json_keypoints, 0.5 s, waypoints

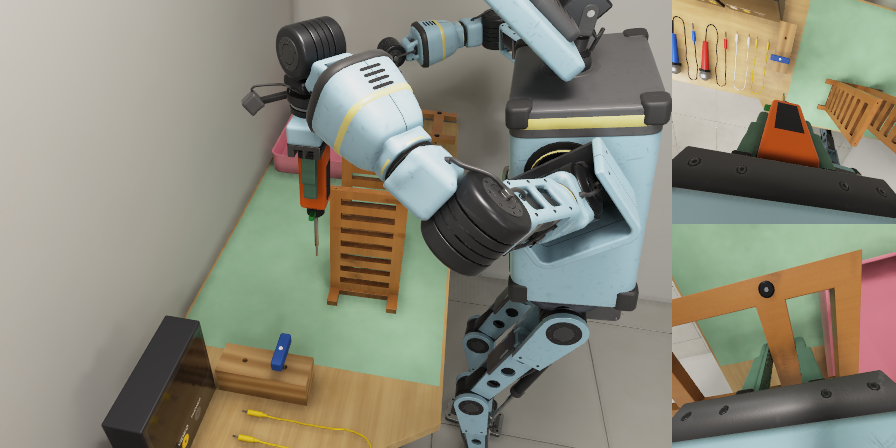R 463 -415 193, 2 2 -100, 99 11 2, 30. L 399 398 516, -1 2 -100, 10 -99 -2, 42. Base. Camera 163 1034 992, 23 -73 -64, -95 -30 0
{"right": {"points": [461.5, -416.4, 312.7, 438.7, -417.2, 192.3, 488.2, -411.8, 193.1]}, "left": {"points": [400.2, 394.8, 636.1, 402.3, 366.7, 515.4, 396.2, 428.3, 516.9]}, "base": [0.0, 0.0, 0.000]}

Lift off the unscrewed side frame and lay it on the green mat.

{"right": {"points": [461.7, -410.7, 183.6, 446.4, -410.8, 63.6, 477.3, -407.4, 63.7]}, "left": {"points": [400.1, 395.1, 635.8, 401.5, 372.0, 515.2, 396.4, 423.8, 516.4]}, "base": [-0.1, -0.1, 0.000]}
